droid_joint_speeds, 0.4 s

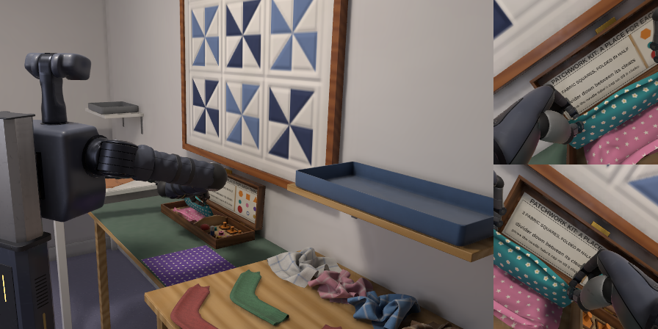R joints 71 31 -102 97 -1 -85 113, 647 -155 101, 54 -14 -83, 76 -35 55, 0, tips 15 39 123, 17 52 124, 6 45 63, -10 43 56, -22 42 51. L joints 63 19 -76 58 83 -10 -12, 744 4 100, 38 -40 -83, -68 48 -55, 0, tips 15 -41 123, 16 -55 125, 6 -45 63, -10 -43 56, -22 -42 51. Torso joints 631. Base. Camera -956 -1141 705, 87 43 -23, 44 -90 1

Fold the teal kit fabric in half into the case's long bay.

[-0.12, -0.07, -0.06, 0.01, -0.19, -0.14, 0.10, 1.00, 0.000, 0.000, 0.000, 0.000, 0.000, 0.000, 0.000, 0.000, 0.000, 0.000, 0.000, 0.000, 0.000, 0.000, 0.000, -0.15, 0.12, 0.01, 0.17, -0.16, 0.19, 0.09, 1.00, 0.000, 0.000, 0.000, 0.000, 0.000, 0.000, 0.000, 0.000, 0.000, 0.000, 0.000, 0.000, 0.000, 0.000, 0.000, 0.000, 0.000, 0.000, 0.000]
